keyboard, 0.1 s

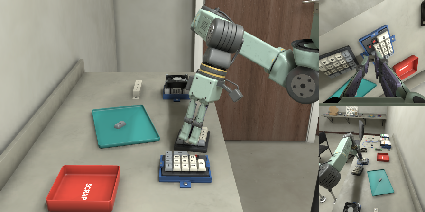R 75 422 816, -30 94 -16, -44 -29 -85, 14. Base. Camera 498, 0 39 92, 100 1 0

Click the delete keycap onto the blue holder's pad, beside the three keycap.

> d5 f3 s9 i4 q6 l4 x4
